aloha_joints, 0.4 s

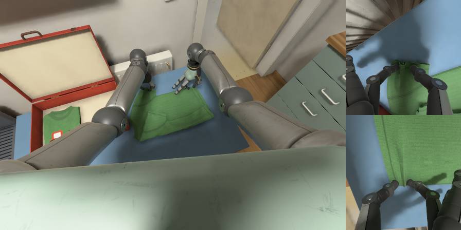R joints 45 -2 -5 34 -27 -85 -74, 651 -157 19, -11 0 -99, -28 96 3, 18, tips 0 -20 145, 23 102 129, 0 16 147, -23 101 131. L joints 40 -10 -10 43 15 -83 71, 659 109 19, 0 2 -100, -30 -95 -2, 22, tips 0 23 144, 23 -103 129, 0 -16 146, -23 -102 129. Torso joints 775. Base. Head -5 64. Camera 116 -6 760, 44 -4 -90, -8 -100 0
[0.692, -0.170, -0.178, 0.742, 0.265, -1.444, 1.248, 0.17, 0.000, 0.023, 0.144, 0.023, -0.103, 0.129, 0.000, -0.016, 0.146, -0.023, -0.102, 0.129, 0.789, -0.040, -0.089, 0.600, -0.472, -1.482, -1.293, 0.14, 0.000, -0.020, 0.145, 0.023, 0.102, 0.129, 0.000, 0.016, 0.147, -0.023, 0.101, 0.131, 0.775, 0.000, 0.000, 0.000, -0.083, 1.115]

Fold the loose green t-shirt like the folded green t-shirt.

[0.695, -0.169, -0.180, 0.728, 0.265, -1.436, 1.251, 0.08, 0.000, 0.018, 0.144, 0.023, -0.103, 0.129, 0.000, -0.009, 0.146, -0.023, -0.102, 0.129, 0.791, -0.046, -0.089, 0.584, -0.467, -1.473, -1.295, 0.03, 0.000, -0.014, 0.146, 0.023, 0.103, 0.129, 0.000, 0.007, 0.147, -0.023, 0.103, 0.129, 0.774, 0.000, 0.000, 0.000, -0.083, 1.115]
